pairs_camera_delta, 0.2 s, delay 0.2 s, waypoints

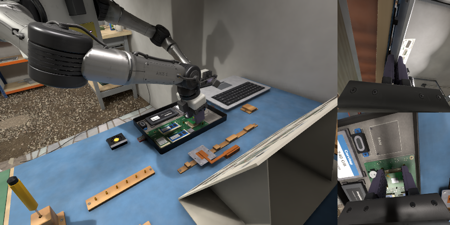R 99 12 655, 28 72 63, 55 42 -72, 34. L 244 -154 943, 55 42 -72, -6 -84 -54, 5. Base. Camera 406, -7 -84 -54

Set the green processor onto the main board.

R: position x=-1 y=+8 z=+5 rotation rx=+0.5 ry=+0.3 rz=-0.5 grip=-2 | L: position x=+0 y=+0 z=+0 rotation rx=-0.1 ry=+0.1 rz=-0.2 grip=-4 | base forward=+0 left=+0 turn_left=+0.0
